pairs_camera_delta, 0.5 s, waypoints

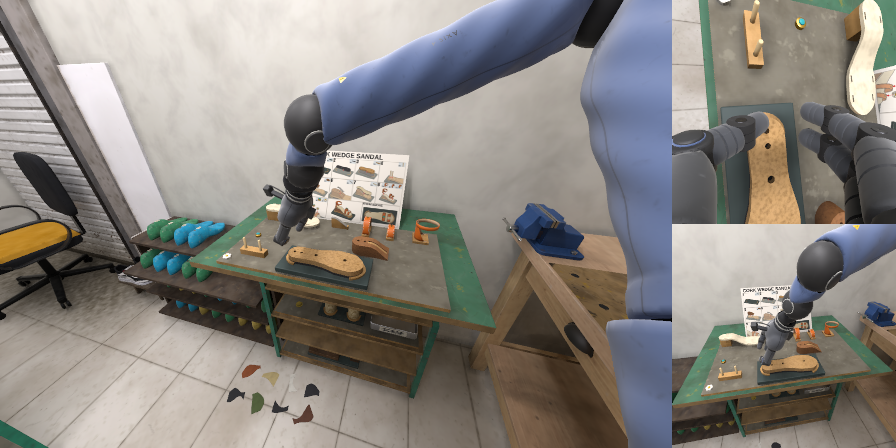R -134 21 659, -27 49 83, 41 -72 56, 31, tips 0 -27 177, 15 26 178, -15 27 178. Base. Head -9 30. Camera 474, 0 -87 -50

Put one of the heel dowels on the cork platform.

position x=-97 y=+1 z=+30 rotation rx=-19.5 ry=+10.2 rz=-8.2 grip=-10 thumb thumb_x=+0 thumb_y=+6 thumb_z=-1 index index_x=+0 index_y=-6 index_z=-1 middle middle_x=+0 middle_y=-5 middle_z=-1 | base forward=+0 left=+0 turn_left=+0.0 | head pan=+0.1 tilt=+0.1
